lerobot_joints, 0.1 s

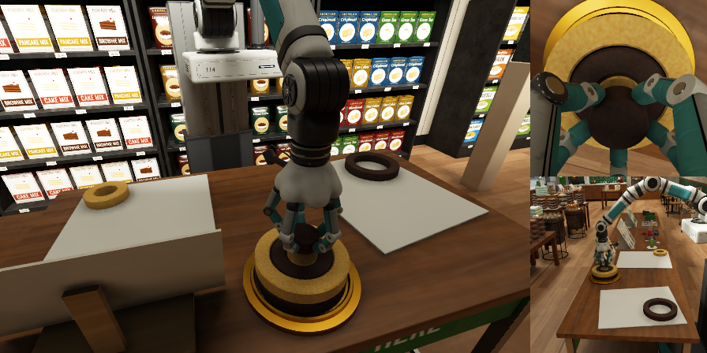R joints 1 61 73 0 46 -53, 707 -15 114, 0 0 -100, 62 78 0, 50, tips 0 -34 146, 31 -10 145, 19 26 146, -20 27 146, -31 -10 146. Torso joints 873. Base. Camera 1014 -205 431, -82 32 -48, 37 93 -1
{"j1.pos": 1.4, "j2.pos": 60.6, "j3.pos": 73.3, "j4.pos": 0.0, "j5.pos": 46.1, "j6.pos": -53.0, "grip.pos": 32, "thumb_x.pos": 0.0, "thumb_y.pos": -33.5, "thumb_z.pos": 145.9, "index_x.pos": 31.4, "index_y.pos": -10.3, "index_z.pos": 145.4, "middle_x.pos": 19.1, "middle_y.pos": 26.3, "middle_z.pos": 146.0, "ring_x.pos": -19.7, "ring_y.pos": 27.0, "ring_z.pos": 146.0, "little_x.pos": -30.9, "little_y.pos": -10.4, "little_z.pos": 145.8, "t1.pos": 873.1, "forward.pos": 0.0, "left.pos": 0.0, "turn_left.pos": 0.0}

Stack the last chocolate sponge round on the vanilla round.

{"j1.pos": 1.3, "j2.pos": 60.8, "j3.pos": 73.2, "j4.pos": -0.1, "j5.pos": 45.9, "j6.pos": -52.9, "grip.pos": 22, "thumb_x.pos": 0.0, "thumb_y.pos": -31.4, "thumb_z.pos": 145.9, "index_x.pos": 28.2, "index_y.pos": -9.6, "index_z.pos": 144.1, "middle_x.pos": 17.0, "middle_y.pos": 23.6, "middle_z.pos": 145.0, "ring_x.pos": -17.1, "ring_y.pos": 23.6, "ring_z.pos": 144.6, "little_x.pos": -28.5, "little_y.pos": -8.7, "little_z.pos": 144.7, "t1.pos": 873.0, "forward.pos": 0.0, "left.pos": -0.2, "turn_left.pos": 0.0}
